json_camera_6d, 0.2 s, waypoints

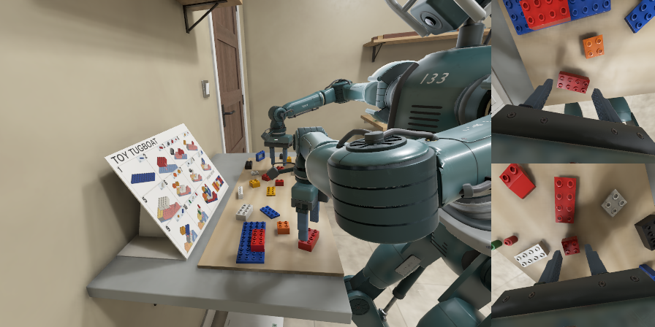R 144 -5 1061, 7 94 33, -86 -11 50, 44. L 153 150 589, 7 95 31, 52 -31 80, 75. Base. Camera 401, -7 -94 -32
{"right": {"position": [0.144, -0.005, 1.061], "rotation": [-0.504, 0.316, -0.804, -0.861, -0.107, 0.498], "gripper": 0.044}, "left": {"position": [0.153, 0.150, 0.589], "rotation": [-0.852, -0.104, 0.514, 0.519, -0.305, 0.798], "gripper": 0.075}, "base": [0.000, 0.000, 0.000]}

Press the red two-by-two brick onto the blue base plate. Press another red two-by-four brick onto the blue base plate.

{"right": {"position": [0.145, 0.004, 1.061], "rotation": [-0.503, 0.316, -0.805, -0.861, -0.107, 0.496], "gripper": 0.044}, "left": {"position": [0.154, 0.161, 0.593], "rotation": [-0.852, -0.104, 0.514, 0.519, -0.306, 0.798], "gripper": 0.075}, "base": [0.000, 0.000, 0.000]}
